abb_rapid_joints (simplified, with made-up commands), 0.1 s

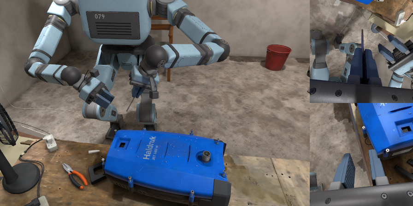R joints 52 13 -57 85 -105 53 -30, 637 97 239, 14 83 -54, 99 -16 0, 28. L joints 64 40 -58 91 -86 88 -118, 639 214 291, -8 -46 -89, 31 -86 41, 3. Torso joints 152. Camera 1342 374 742, -81 -10 -57, -12 99 -1
T_ROB_R: MoveAbsJ [51.8,12.6,-57.2,85.3,-104.7,53.3,-30.1], v10, fine, tool0;
T_ROB_R: g_MoveTo 27.7;
T_ROB_L: MoveAbsJ [64.5,40.2,-58.3,90.6,-86.5,88.4,-118.2], v10, fine, tool0;
T_ROB_L: g_MoveTo 3.2;
Set_torso [151.6];

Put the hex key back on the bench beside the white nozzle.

T_ROB_R: MoveAbsJ [53.8,11.7,-58.4,87.0,-107.5,55.3,-24.4], v200, fine, tool0;
T_ROB_L: MoveAbsJ [62.3,40.7,-56.3,91.5,-84.1,86.6,-134.2], v100, fine, tool0;
T_ROB_L: g_MoveTo 0.4;
